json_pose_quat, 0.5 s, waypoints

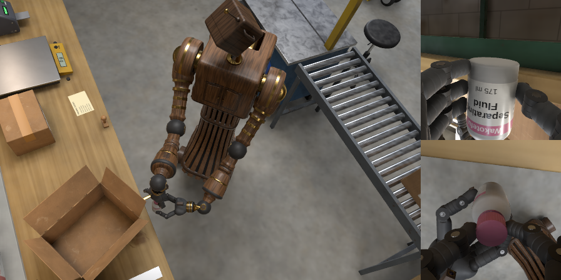R 692 -115 922, 2 -1 -100, -56 -83 0, 24, tips 0 -21 144, 23 79 145, 0 21 146, -23 79 145. L 688 -103 834, 29 -94 -21, 96 29 2, 44, tips 0 33 145, 23 -27 145, 0 -29 145, -23 -29 145. Camera 1238 115 2655, -49 -5 -87, -33 93 13
{"right": {"position": [0.692, -0.115, 0.922], "rotation": [0.002, 0.956, -0.293, 0.009], "gripper": 0.024, "thumb": [0.000, -0.021, 0.144], "index": [0.023, 0.079, 0.145], "middle": [0.000, 0.021, 0.146], "ring": [-0.023, 0.079, 0.145]}, "left": {"position": [0.688, -0.103, 0.834], "rotation": [0.510, 0.467, 0.620, -0.370], "gripper": 0.044, "thumb": [0.000, 0.033, 0.145], "index": [0.023, -0.027, 0.145], "middle": [0.000, -0.029, 0.145], "ring": [-0.023, -0.029, 0.145]}}

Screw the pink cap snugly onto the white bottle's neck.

{"right": {"position": [0.692, -0.115, 0.923], "rotation": [0.002, 0.964, -0.267, 0.008], "gripper": 0.009, "thumb": [0.000, 0.003, 0.133], "middle": [0.000, -0.015, 0.127]}, "left": {"rotation": [0.510, 0.466, 0.621, -0.370], "gripper": 0.029, "thumb": [0.000, 0.001, 0.133], "index": [0.023, -0.017, 0.145], "middle": [0.000, -0.013, 0.141], "ring": [-0.023, -0.013, 0.141]}}
